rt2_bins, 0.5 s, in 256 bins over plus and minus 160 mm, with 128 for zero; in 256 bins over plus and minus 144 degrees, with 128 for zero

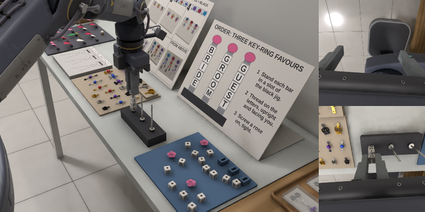R 523 140 103, 0 0 -100, 15 -99 0, 13. L 262 217 230, 0 0 -100, 0 -100 0, 110. Base. Camera 230 -654 615, 35 75 -56, 91 -42 0

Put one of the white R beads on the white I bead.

0 128 129 121 128 128 128 189 128 128 128 128 128 128 0 128 128 128
